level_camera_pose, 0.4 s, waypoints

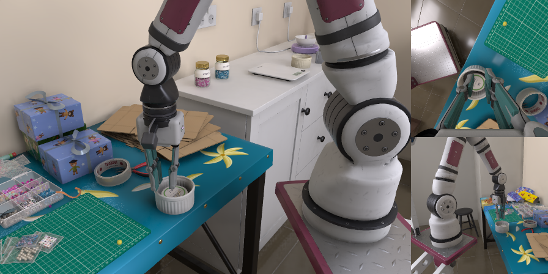R -86 407 622, 0 100 0, -98 0 18, 22. Camera 491, 0 44 90, 100 0 0
R478602405500600500402500518022

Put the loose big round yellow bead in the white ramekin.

R458606382501600500402500517022
